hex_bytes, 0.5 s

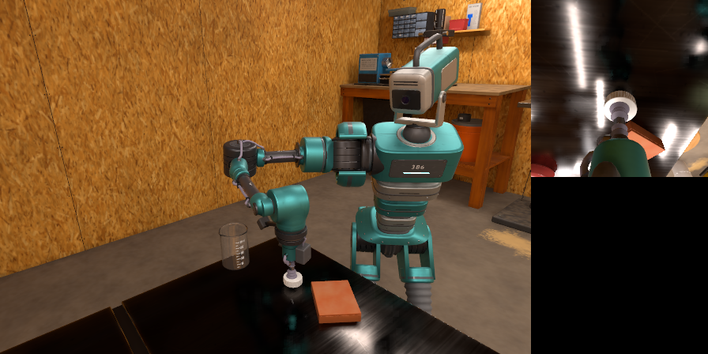R 41 471 657, 0 100 0, 58 0 81, 0. Camera 489, -1 33 94, 100 4 0

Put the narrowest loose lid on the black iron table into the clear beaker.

A2B7EB46C8219256D6FFF
